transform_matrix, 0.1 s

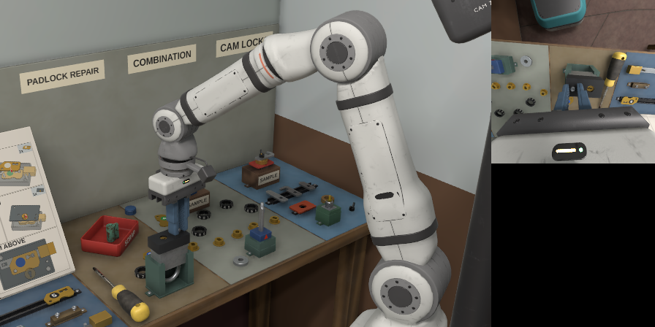R 524 46 134, -1 0 -100, 10 100 0, 15. Base. Camera -223 938 792, 50 -76 -41, -83 -56 3
matrix: -0.995 0.097 -0.007 0.524 0.097 0.995 0.000 0.046 0.007 -0.001 -1.000 0.134; gripper: 0.015
base: 0.000 0.000 0.000

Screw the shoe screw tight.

matrix: -0.996 0.091 -0.006 0.524 0.091 0.996 0.001 0.046 0.006 0.000 -1.000 0.134
